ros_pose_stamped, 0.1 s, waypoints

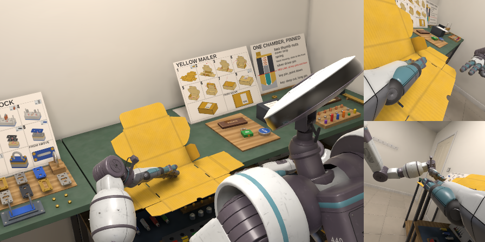R 516 -166 840, -5 55 -83, 37 78 50, 35, tips 73 128 92, 38 177 119, 6 189 126. L 630 146 900, -58 -50 -65, -73 66 15, 37, tips 73 -128 91, 37 -177 119, 14 -192 122. Base. Camera -561 690 1849, 80 -40 -45, -47 -88 -5
right_pose: {position: {x: 0.5160, y: -0.1661, z: 0.8403}, orientation: {x: -0.176, y: -0.941, z: -0.280, w: 0.079}}
right_gripper: {position: 0.0350}
right_thumb: {thumb_x: 0.0726, thumb_y: 0.1280, thumb_z: 0.0919}
right_index: {index_x: 0.0380, index_y: 0.1773, index_z: 0.1191}
right_middle: {middle_x: 0.0062, middle_y: 0.1895, middle_z: 0.1259}
left_pose: {position: {x: 0.6300, y: 0.1459, z: 0.8998}, orientation: {x: 0.396, y: -0.817, z: 0.107, w: 0.405}}
left_gripper: {position: 0.0365}
left_thumb: {thumb_x: 0.0725, thumb_y: -0.1278, thumb_z: 0.0915}
left_index: {index_x: 0.0373, index_y: -0.1770, index_z: 0.1193}
left_middle: {middle_x: 0.0142, middle_y: -0.1924, middle_z: 0.1222}
base: {forward: 0.0000, left: 0.0000, turn_left: 0.000}

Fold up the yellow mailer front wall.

right_pose: {position: {x: 0.5199, y: -0.1149, z: 0.8043}, orientation: {x: -0.140, y: -0.938, z: -0.318, w: -0.008}}
right_gripper: {position: 0.0338}
right_thumb: {thumb_x: 0.0722, thumb_y: 0.1282, thumb_z: 0.0919}
right_index: {index_x: 0.0377, index_y: 0.1769, index_z: 0.1200}
right_middle: {middle_x: 0.0057, middle_y: 0.1899, middle_z: 0.1255}
left_pose: {position: {x: 0.6300, y: 0.1454, z: 0.8956}, orientation: {x: 0.400, y: -0.813, z: 0.091, w: 0.413}}
left_gripper: {position: 0.0347}
left_thumb: {thumb_x: 0.0736, thumb_y: -0.1279, thumb_z: 0.0914}
left_index: {index_x: 0.0373, index_y: -0.1772, index_z: 0.1191}
left_middle: {middle_x: 0.0053, middle_y: -0.1889, middle_z: 0.1267}
base: {forward: 0.0009, left: -0.0004, turn_left: -0.001}
